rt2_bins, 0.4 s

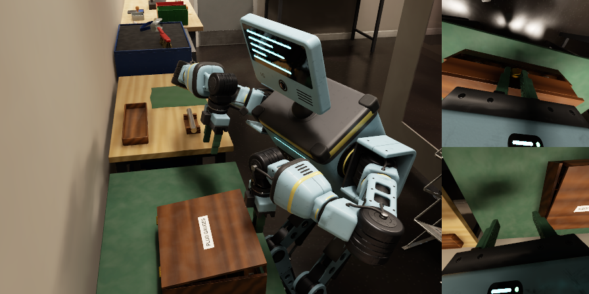R 400 -143 220, 20 -4 -98, 18 98 0, 70. L 413 154 110, 5 -3 -100, 34 94 -1, 22. Base. Camera 932 839 871, -43 -74 -51, -86 50 0

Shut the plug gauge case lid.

0 128 128 128 128 128 128 93 127 128 104 128 130 129 219 128 128 128
